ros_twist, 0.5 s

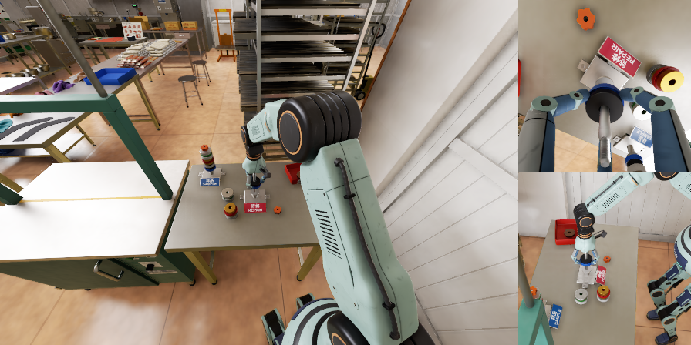R 539 21 124, 0 1 -100, 24 97 0, 51, tips 0 -33 146, 29 16 146, -29 17 146. Base. Camera 48 182 718, 65 -24 -72, -35 -94 0

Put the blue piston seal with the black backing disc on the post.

twist: {linear: {x: 0.000, y: 0.000, z: -0.020}, angular: {x: 0.00, y: 0.00, z: 0.00}}
gripper: {position: 0.036}
thumb: {thumb_x: 0.000, thumb_y: 0.000, thumb_z: 0.000}
index: {index_x: 0.000, index_y: 0.000, index_z: 0.000}
middle: {middle_x: 0.000, middle_y: 0.000, middle_z: 0.000}
cmd_vel: {linear: {x: 0.000, y: 0.000}, angular: {z: 0.000}}
